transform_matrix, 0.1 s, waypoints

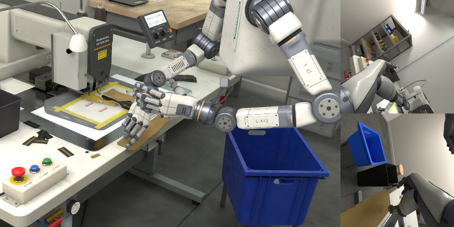R 375 -49 24, 54 7 -84, 4 99 10, 37, tips 15 11 125, 15 82 126, 6 44 75, -10 40 66, -21 39 59. L 329 95 281, 42 -90 13, -90 -43 -4, 96, tips 15 12 123, 21 -106 124, 4 -106 125, -13 -107 122, -28 -104 102. Camera 583 1324 813, -22 -87 -44, -98 20 9
right matrix: -0.842 0.036 0.538 0.375 0.086 0.994 0.068 -0.049 -0.533 0.103 -0.840 0.024; gripper: 0.037; thumb: 0.015 0.011 0.125; index: 0.015 0.082 0.126; middle: 0.006 0.044 0.075; ring: -0.010 0.040 0.066; little: -0.021 0.039 0.059
left matrix: -0.094 -0.901 0.423 0.329 0.102 -0.432 -0.896 0.095 0.990 -0.041 0.132 0.281; gripper: 0.096; thumb: 0.015 0.012 0.123; index: 0.021 -0.106 0.124; middle: 0.004 -0.106 0.125; ring: -0.013 -0.107 0.122; little: -0.028 -0.104 0.102

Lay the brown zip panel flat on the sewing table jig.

right matrix: -0.844 0.040 0.535 0.375 0.093 0.993 0.074 -0.049 -0.528 0.112 -0.842 0.018; middle: 0.006 0.044 0.073; ring: -0.010 0.039 0.066; little: -0.021 0.038 0.060
left matrix: -0.094 -0.901 0.423 0.329 0.102 -0.432 -0.896 0.094 0.990 -0.041 0.132 0.281
